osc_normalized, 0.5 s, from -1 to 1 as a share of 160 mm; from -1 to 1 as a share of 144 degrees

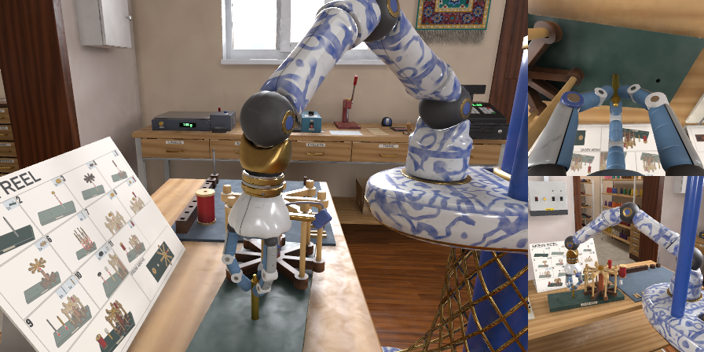R 468 411 90, 7 1 -100, 50 86 4, 8, tips 0 -12 146, 10 5 147, -10 6 147. Base. Camera 419 904 405, 7 -96 -28, -100 -7 0

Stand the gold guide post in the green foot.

[-0.003, -0.002, 0.121, 0.000, 0.000, 0.002, 0.62, 0.000, -0.059, 0.001, 0.064, 0.038, 0.003, -0.063, 0.032, 0.003, 0.000, 0.000, 0.000]
